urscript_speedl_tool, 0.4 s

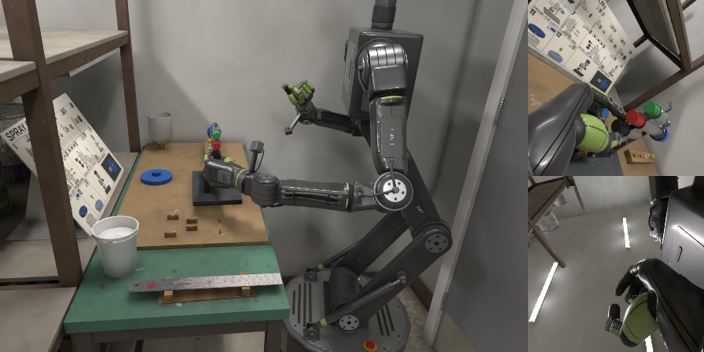R 84 228 1293, -67 -70 -24, 42 -10 -90, 5, tips 18 33 106, 18 62 108, 7 44 74, -10 40 66, -21 39 59. L -114 386 1014, -16 0 99, 99 -1 16, 2, tips 6 -34 125, 25 -59 126, 7 -45 69, -10 -41 62, -21 -40 56. Base. Camera 534, 2 40 92, 100 -4 0

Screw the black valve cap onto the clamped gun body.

speedl(in_tool([0.001, 0.000, 0.000, 0.00, 0.00, 0.00]), a=5) # right
rq_move(242) # right
set_thumb([0.000, 0.000, 0.000]) # right
set_index([0.000, 0.000, 0.000]) # right
set_middle([0.000, 0.000, 0.000]) # right
set_ring([0.000, 0.000, 0.000]) # right
set_little([0.000, 0.000, 0.000]) # right
speedl(in_tool([0.000, -0.001, 0.000, 0.00, 0.00, 0.00]), a=5) # left
rq_move(244) # left
set_thumb([-0.020, 0.034, 0.004]) # left
set_index([0.017, -0.031, 0.007]) # left
set_middle([0.000, 0.000, 0.000]) # left
set_ring([0.000, 0.000, 0.000]) # left
set_little([0.000, 0.000, 0.000]) # left
set_base([0.000, 0.000, 0.000])
